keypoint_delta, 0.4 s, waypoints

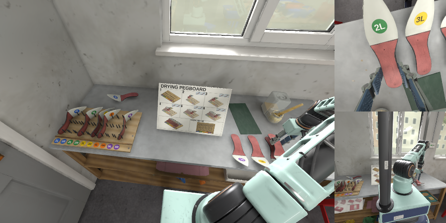R 631 694 381, 1 100 4, -100 1 6, 45. Base. Head 6 49. Camera 763, 0 75 66, 100 0 0

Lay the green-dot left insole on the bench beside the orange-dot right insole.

R568503494489500498512500496 B500500500 E499500
